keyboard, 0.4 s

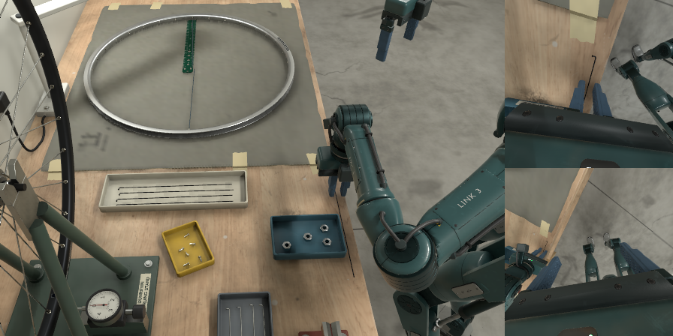R 322 532 880, 0 100 0, 68 0 74, 110. L 198 775 659, 1 100 -1, 100 -1 5, 16. Camera 796, 0 73 68, 100 0 0

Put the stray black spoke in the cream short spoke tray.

L> f9
